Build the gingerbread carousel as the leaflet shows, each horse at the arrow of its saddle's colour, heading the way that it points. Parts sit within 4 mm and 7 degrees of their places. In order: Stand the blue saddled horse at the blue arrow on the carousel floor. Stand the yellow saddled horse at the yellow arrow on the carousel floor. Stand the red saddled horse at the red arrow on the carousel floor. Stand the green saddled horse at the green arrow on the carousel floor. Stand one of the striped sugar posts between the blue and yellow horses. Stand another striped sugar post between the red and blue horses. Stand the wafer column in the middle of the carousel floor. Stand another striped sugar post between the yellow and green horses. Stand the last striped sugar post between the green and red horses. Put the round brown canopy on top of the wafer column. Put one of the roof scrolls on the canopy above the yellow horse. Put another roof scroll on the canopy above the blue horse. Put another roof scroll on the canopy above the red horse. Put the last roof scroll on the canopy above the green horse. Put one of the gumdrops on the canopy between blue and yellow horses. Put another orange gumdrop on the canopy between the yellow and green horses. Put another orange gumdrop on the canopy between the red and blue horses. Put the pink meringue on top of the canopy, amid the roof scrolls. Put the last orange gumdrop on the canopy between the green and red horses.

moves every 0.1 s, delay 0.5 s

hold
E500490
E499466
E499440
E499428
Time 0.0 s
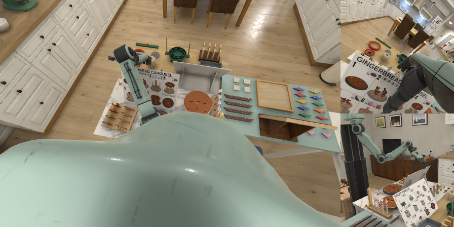C565 R455661411500600500531500595115t519487648i527625649m505626650r484626645e482640309 E517566

E499438
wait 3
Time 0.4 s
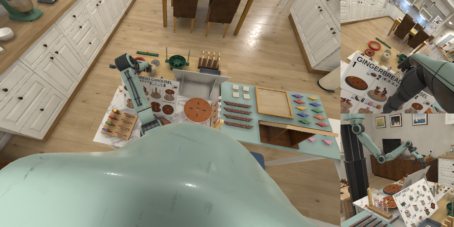C558 R455662408500600500530500595115t519487648i527625649m505626650r484626645e482641306 E517559

hold
hold
hold
hold
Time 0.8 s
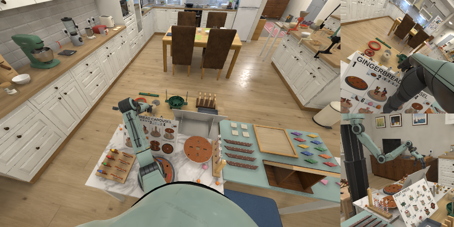C546 R454664403500600500530500595115t519487648i527625649m505626650r484626645e481643302 E517547

hold
Ri501500500r500492501
Ri502500500m501500500r500462497
Ri503500500m502500500r502429468
Rm503500500r502438444
Rr504469443
Rr501494468
Rr500500489
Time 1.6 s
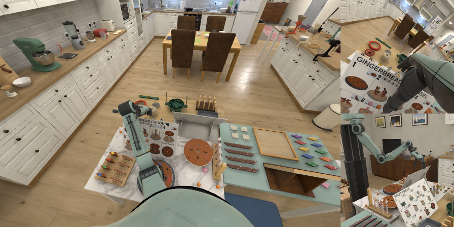C546 R454665403500600500530500595115t519487648i528625649m505626650r484610646e481643302 E517547

Rr500500497
R498498498500498500500t500503501i500494501m500497500
R494495494500493500500t500506501i500491501m500493500
R488497487499486499500t500509501i500490500m500491500
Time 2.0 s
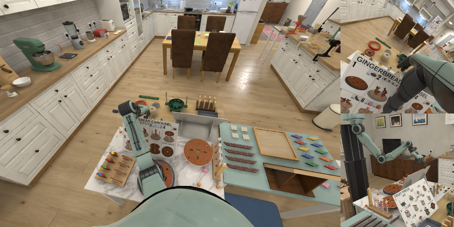C546 R454664403500600500530500595115t519487647i530625649m508626650r486549583e481643302 E517547

R481503479499479498500t500510500i500490500m500490500
R476509474499474499500t500510500i500490500m500490500
R474513473499471499500t500510500i500490500m500489500
R475514474499470498500t500510500i500490500m500489500
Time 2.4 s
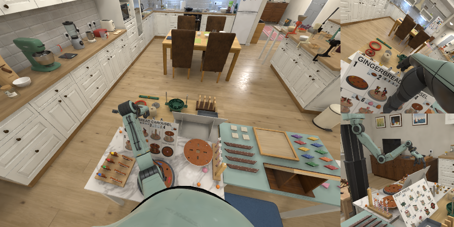C546 R452664402500600500525500597111t520490648i530619650m508622650r486549580e481644301 E517547

R476514475499470498500t500511500i500490500m500489500
R477513476499469499500t500511500i500489500m500490500
R478513477499469499500t500510500i500489500m500490500
R478513477499469498500t500510500i500489500m500489500
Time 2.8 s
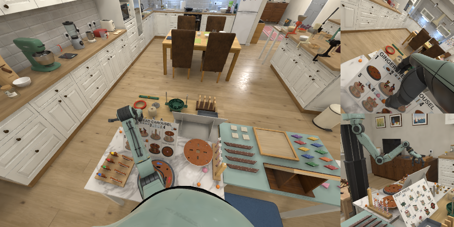C546 R443667392503600499487501599085t520503649i530605650m508609650r486549580e483648294 E517547

R479513477499469498500t500509500i500490500m500489500
R479513478500469499500t500510500i500494500m500489500
R479513478500469499500t500510500i500494500m500495500
R480513478500469498500t500508500m500495500
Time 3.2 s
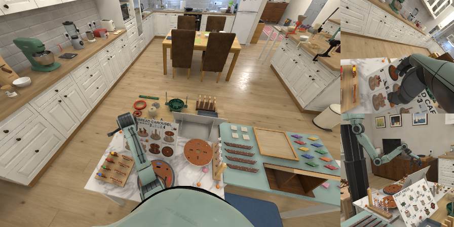C546 R432673381507600501443503582057t520517649i530591650m508595650r486549580e485651289 E517547

R480512478500469499500t500504500m500496500
R480512478500469499500t500502499i500498499m500498499
R480512478501469499500t501509498i500495499m500495499r500500497
R480513478501469499500t500501500i501500500m500499500r500500499
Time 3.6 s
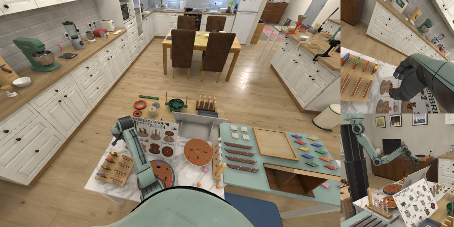C546 R423679371509599506412506546033t520529649i530581650m508582650r486549580e484651288 E517547

R480513477501469499500
R479512477501470499500r500500501
R479512477501470499500i500501500m500501500
R480513477501469500500
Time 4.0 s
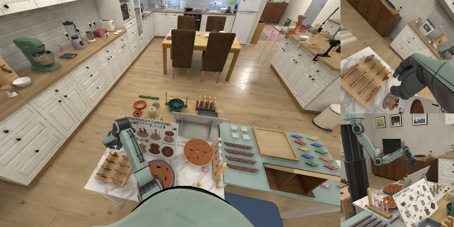C546 R414684361508599512400508500023t520535648i530577649m508578649r486549579e481650289 E517547

R479513476502469500500
R478514475502470500500
R477515475501470500500
R477516475501471500500
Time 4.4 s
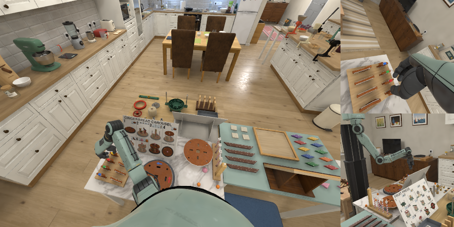C546 R404690351503599517412511454024t520534649i531578650m508578650r486549579e475647291 E517547

R478518476501473501500
R483518481501478501500
R491517489501486501500
R497513495500493501500
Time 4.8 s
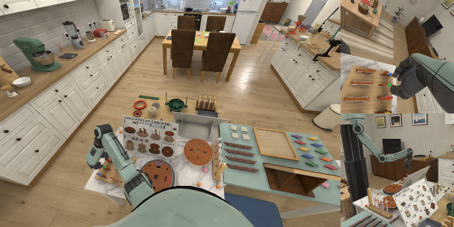C546 R394696340494598519443513419025t520534649i531578650m508578650r486549579e467643293 E517547

hold
R500500500500500500500
hold
hold
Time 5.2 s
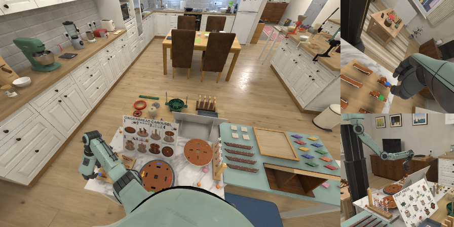C546 R386705332487598518473514405025t520534649i531578650m508578650r486549579e459639293 E517547

hold
hold
hold
R500508501
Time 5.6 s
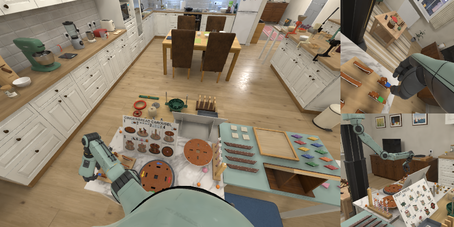C546 R386706332487598518474514404025t520534649i531578650m508578650r486549579e458638294 E517547

R500517502
R500524502
R500527502500499500500
R500523503
R500516502
R500508500
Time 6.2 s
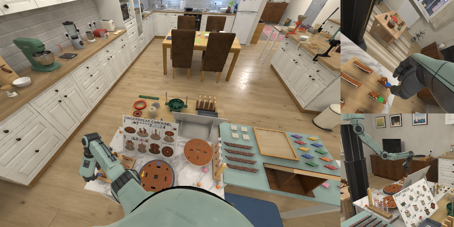C546 R386709332487598518474514404025t520534649i531578650m508578650r486549579e458637294 E517547

R500502500
hold
hold
Rt500504500i500497500m500497500
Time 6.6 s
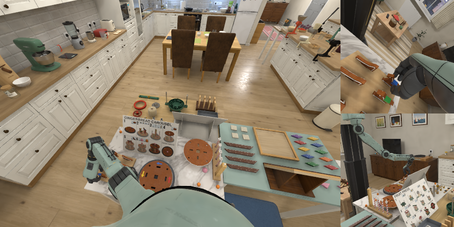C546 R386719333487598517475513404025t520534649i531578650m508578650r486549579e455634297 E517547

Rt500505500i500495500m500496500
Rt500505500m500496500
Rt500504500i500495500m500495500
Rt500504500i500495500m500496500
Rt500504500i500495500m500495500
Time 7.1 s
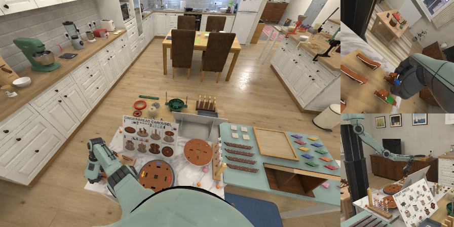C546 R386721333487598517475514404025t520534649i531578650m508578650r486549579e455634297 E517547

Rt499504500i500495500m500495500
Rt500499500i499500500m500495500
R500495500t501509497i499496498m500497498r500500499
R500487500t502520493i498492497m499494496r500500496
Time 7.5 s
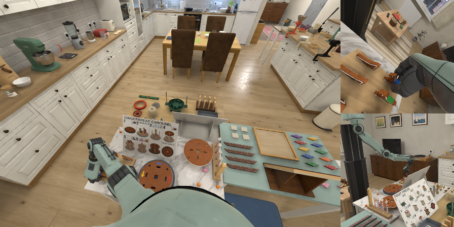C546 R386721333487598517475514404012t520540649i531572650m508572650r486549579e455634297 E517547

R501479501500503500500t502527490i498488496m499491495
R502473501500507499500t502524490i498488495m499490495r500500496
R504470501500513499500i497486495m499489495r500500497
R506466503500519498500t502522492r500500497
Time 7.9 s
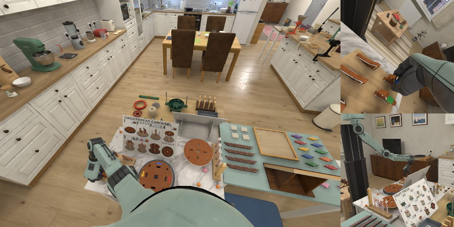C546 R386720333487598517475514404008t520541649i531569650m508568650r486549579e455634297 E517547

R509464504499523497500m499488494r500501497
R509463506499526497500
R510463506499528497500r500501497
R510462506499529497500
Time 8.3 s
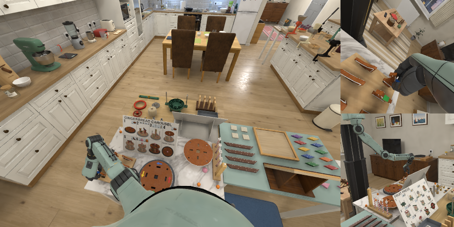C546 R386710333489598519468514406004t520545648i531569650m508569650r486549575e460639293 E517547

R510462507498530497500r500501497
R511462507498529497500
R511462507498528498500
R510464507498525498500
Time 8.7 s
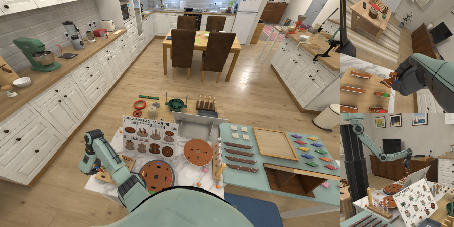C546 R390694336500598520437515424004t519545648i530569650m508569650r486550571e466644289 E517547

R509469507499520498500
R508479506499515498500
R506489504499509499500
R503496502500504499500
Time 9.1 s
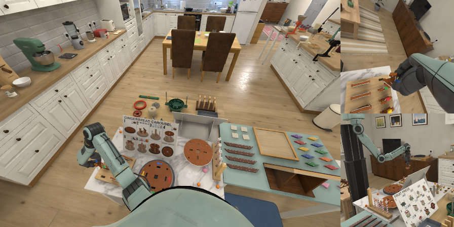C546 R396677338511598515410517459004t519545648i530569650m508569650r486551568e469646289 E517547

R501499500
hold
hold
hold
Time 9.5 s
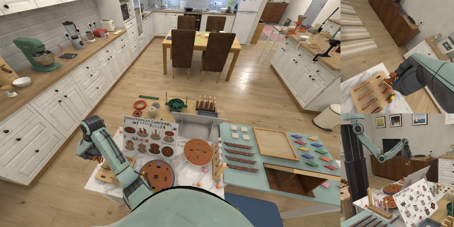C546 R400665341517598509403518485004t519545648i530569650m508569650r486551568e469645290 E517547

B500500496
B500500490
B500500484
B500500478
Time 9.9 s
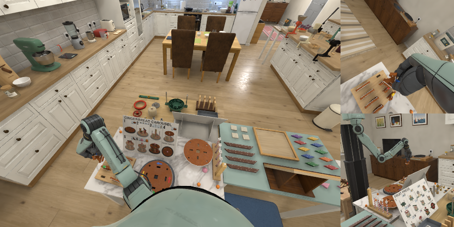C546 R400664341518598509403519487004t519545648i530569650m508569650r486551568e469645290 E517547

R501500501 B500500472
B500500467
B500500462
B500500457
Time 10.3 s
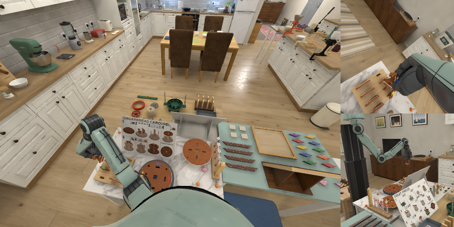C546 R400664341518598509403519487004t519545648i530569650m508569650r486551568e469645290 E517547

R501500500 B500500452
B500500448
B500500445
B500500442
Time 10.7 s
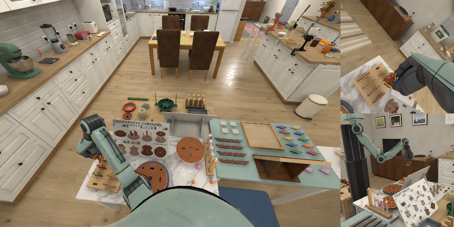C546 R401664341518598509403519487004t519545648i530569650m508569650r486551568e469645290 E517547

B500500438
B500500436
R501499500 B500500434
B500500433
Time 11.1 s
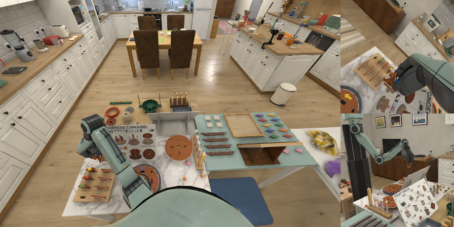C546 R401665341518598509403519487004t519545648i530569650m508569650r486551568e469645290 E517547

B500500433
R500500500 B500500433
B500500433
B500500433
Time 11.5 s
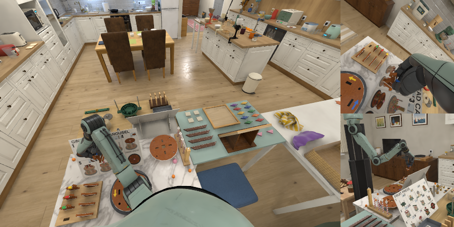C546 R401664341518598509403519487004t519545648i530569650m508569650r486551568e469645290 E517547

B500500434
B500500436
Rt503521492i498486494r500501500 B500500439
B500500442
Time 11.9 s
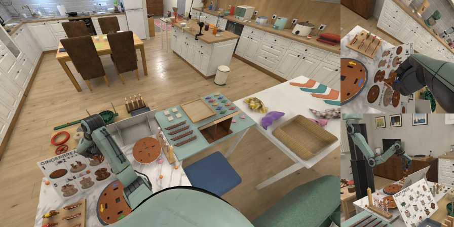C546 R401664341518598509403519487004t519545648i530569650m508569650r486551568e469645290 E517547

B500500446
B500500449
R500500499 B500500453
B500500458
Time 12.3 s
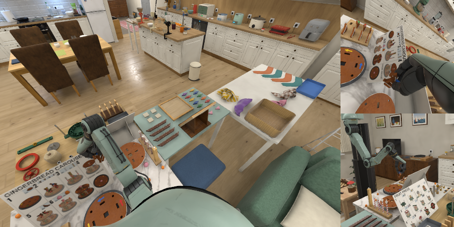C546 R401664341518598509403519487004t519545648i530568650m508569650r486551568e469645290 E517547

B500500463
B500500468
B500500474
R499500500 B500500480
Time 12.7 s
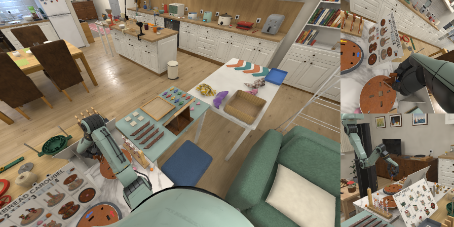C546 R401664341518598509403519487004t519545648i531568650m508569650r486552568e469645290 E517547

B500500485
R499499499 B500500491
hold
B495500500
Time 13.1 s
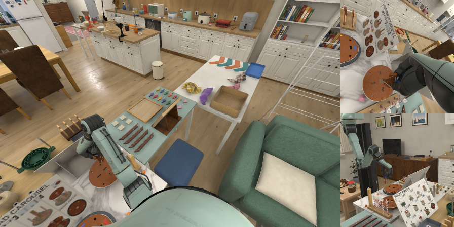C546 R401664341518598509403519487004t519545648i531568650m508569650r486552568e469645290 E517547

B487500500
B478500500
B470500501
B462500501
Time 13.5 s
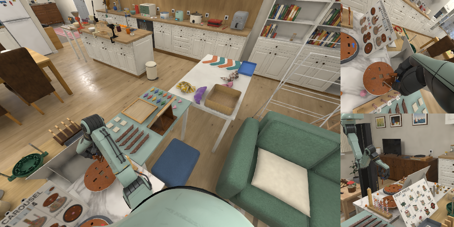C546 R400664341518598509403519487004t519545648i531568650m508569650r486552568e469645290 E517547

B456500501
R500500499 B451500501
B447500500
B442500499
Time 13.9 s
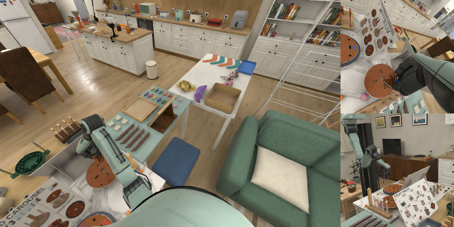C546 R400664341518598508403519487004t519545648i531568650m508569650r486552568e469645289 E517547

B439500499
B439500499
B440500500
B443500501
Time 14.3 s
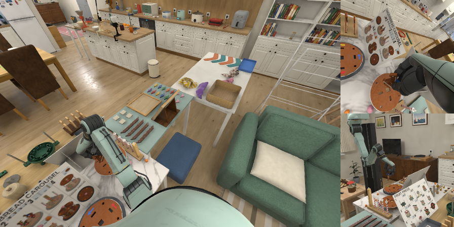C546 R400665341518598509403519487004t519545648i531568650m508569650r486552568e469645290 E517547

B446500501
B450500501
B456500501
B462500501
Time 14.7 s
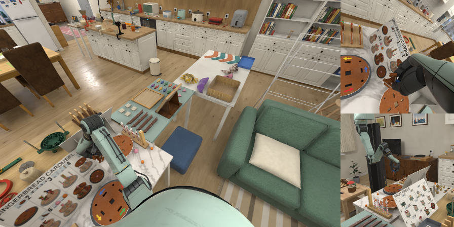C546 R400664341518598509403519487004t519545648i531568650m508569650r486552568e469645290 E517547

B468500501
B476500501
B485500500
B493500500
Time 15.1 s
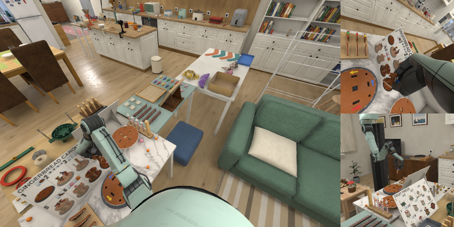C546 R401664341518598509403519487004t519545648i531568650m508569650r486552568e469645290 E517547

hold
hold
hold
hold
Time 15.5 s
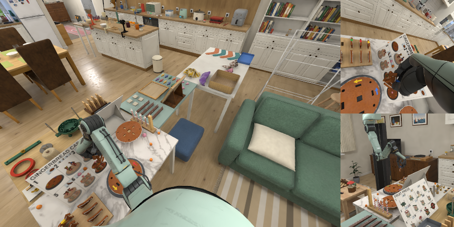C545 R401664341518598509403519487004t519545648i531568650m508569650r486552568e469645291 E517547

Rt503520492m499487493
hold
hold
hold
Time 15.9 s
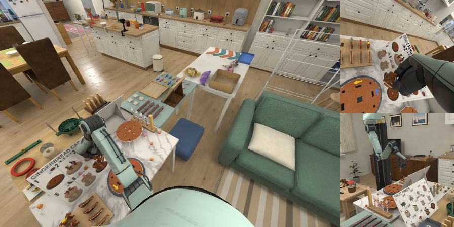C546 R402665341518598509403519487004t519545648i531568650m508569650r486552568e470646289 E517547

hold
hold
E514502
E541504
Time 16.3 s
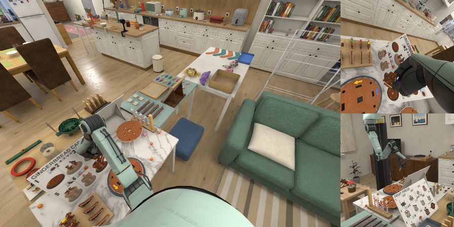C546 R402665341518598509403519487004t519545648i531568650m507568649r486552568e471646289 E517547

E574506
E600508
E609509
E600508
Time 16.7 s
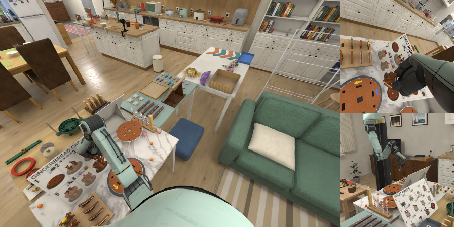C546 R403664342518598509402519488004t519545648i531568650m507568649r486552568e471646290 E518547

E572506
hold
hold
hold
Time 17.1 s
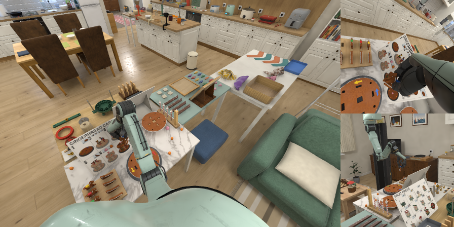C548 R448664371520598501405519525004t519545648i531568650m507568649r486552568e493645298 E539549

hold
hold
hold
hold
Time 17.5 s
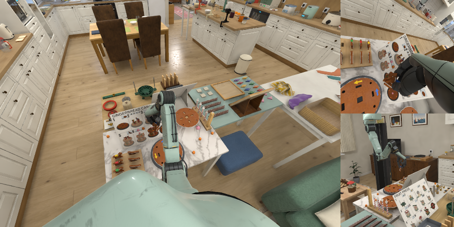C549 R482664381520598496414519547004t519545648i531568650m507568649r486552568e507645298 E553550

R504505499500503500500
R507512499499506500500
R509523500499510500500
R511534500499514500500
R513545500499519500500
R514550501499523501500
